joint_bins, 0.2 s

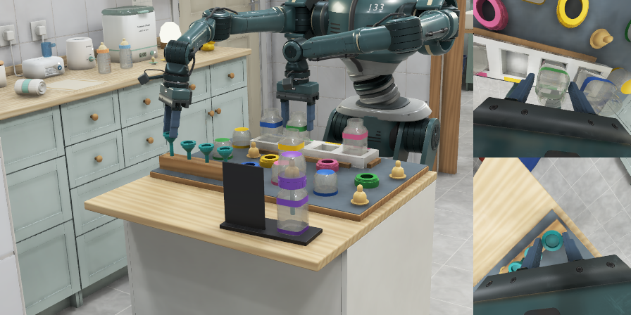R joints 93 27 -103 49 -88 76 -126, 654 -280 922, 16 -8 -98, -51 -86 -1, 40. L joints 92 7 -100 98 -89 80 -90, 376 -52 901, 0 0 -100, -1 -100 0, 67. Torso joints 377. Base. Camera 2009 924 1401, -77 -56 -30, -58 81 -4

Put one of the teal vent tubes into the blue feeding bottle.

142 133 131 138 130 141 124 82 139 131 139 128 141 139 124 163 128 128 128 128
